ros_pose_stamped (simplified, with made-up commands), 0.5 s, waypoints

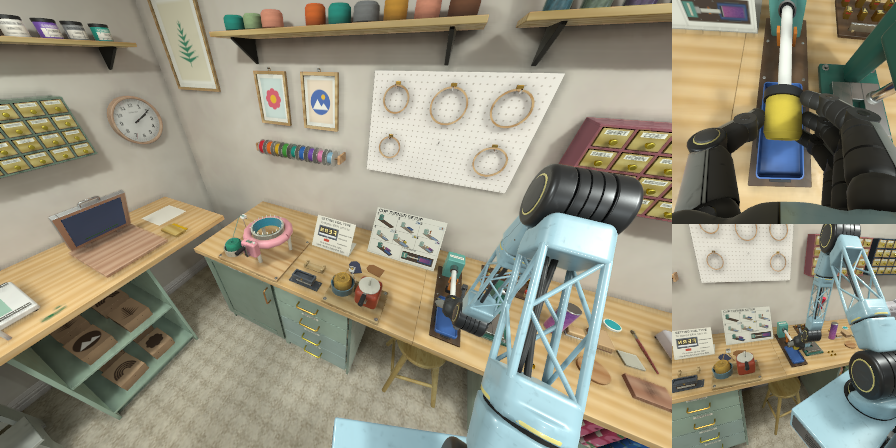R 651 -221 112, 66 -23 -71, -32 -95 0, 46, tips 0 -36 175, 30 29 178, 0 33 178, -30 26 177. Base. Camera 27 213 967, 80 9 -59, 12 -99 0
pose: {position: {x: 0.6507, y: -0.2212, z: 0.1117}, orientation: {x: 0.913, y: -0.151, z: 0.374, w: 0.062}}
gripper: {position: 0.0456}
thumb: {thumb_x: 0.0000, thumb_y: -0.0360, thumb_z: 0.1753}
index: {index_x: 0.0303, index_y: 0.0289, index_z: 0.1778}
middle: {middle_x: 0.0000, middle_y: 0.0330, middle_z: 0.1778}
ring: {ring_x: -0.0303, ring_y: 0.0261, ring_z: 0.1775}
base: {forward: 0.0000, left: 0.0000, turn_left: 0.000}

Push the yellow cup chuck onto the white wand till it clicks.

pose: {position: {x: 0.6596, y: -0.2241, z: 0.1059}, orientation: {x: 0.911, y: -0.154, z: 0.378, w: 0.061}}
gripper: {position: 0.0307}
thumb: {thumb_x: 0.0000, thumb_y: -0.0082, thumb_z: 0.1661}
index: {index_x: 0.0303, index_y: 0.0147, index_z: 0.1741}
middle: {middle_x: 0.0000, middle_y: 0.0180, middle_z: 0.1743}
ring: {ring_x: -0.0303, ring_y: 0.0120, ring_z: 0.1734}
